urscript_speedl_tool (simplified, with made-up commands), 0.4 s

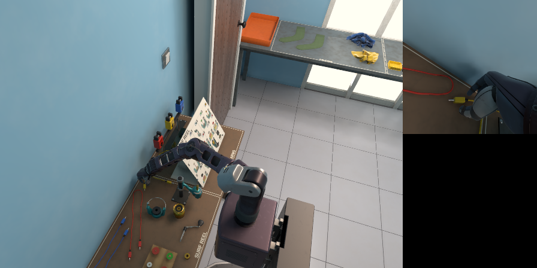R -276 1337 843, 7 99 -9, -88 10 46, 14, tips 13 21 105, 13 59 106, 6 36 62, -8 34 55, -18 33 50. Base. Camera 1373, 1 74 67, 100 -2 0

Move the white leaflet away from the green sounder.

speedl(in_tool([0.005, -0.006, -0.071, 0.00, 0.00, 0.00]), a=5)
rq_move(210)
set_thumb([0.000, 0.000, 0.000])
set_index([0.000, 0.000, 0.000])
set_middle([0.000, 0.000, 0.000])
set_ring([0.000, 0.000, 0.000])
set_little([0.000, 0.000, 0.000])
set_base([0.000, 0.000, 0.000])
